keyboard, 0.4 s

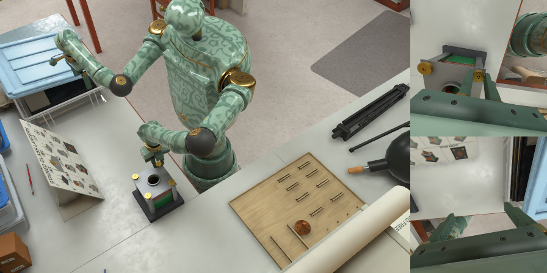R -584 1021 1187, 0 100 0, -66 0 75, 110. L -228 1185 834, 0 100 1, 86 -1 51, 24. Base. Camera 2142, -2 77 64, 100 2 0

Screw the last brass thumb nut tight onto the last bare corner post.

L> e9 x24
